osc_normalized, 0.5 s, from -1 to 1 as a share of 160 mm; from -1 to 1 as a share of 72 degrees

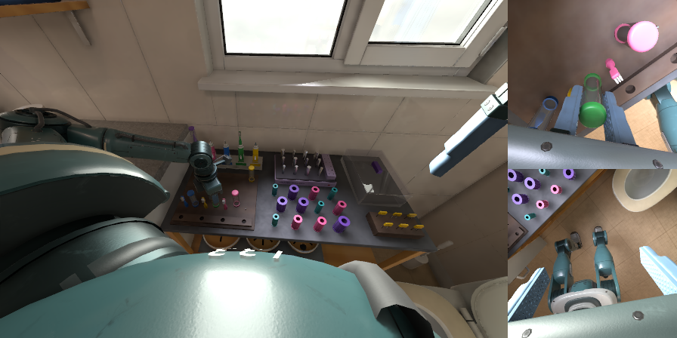R 328 -129 468, 0 0 -100, 0 -100 0, 110. L 318 354 81, 1 0 -100, -43 -90 -1, 25. Base. Head 32 47. Camera 97 42 605, 58 36 -73, 53 -85 0

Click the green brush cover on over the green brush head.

[0.000, 0.000, 0.000, 0.000, 0.000, 0.000, -1.00, 0.549, 0.135, 0.449, -0.004, 0.003, 0.242, 0.61, 0.000, 0.000, 0.000, 0.000, 0.000]
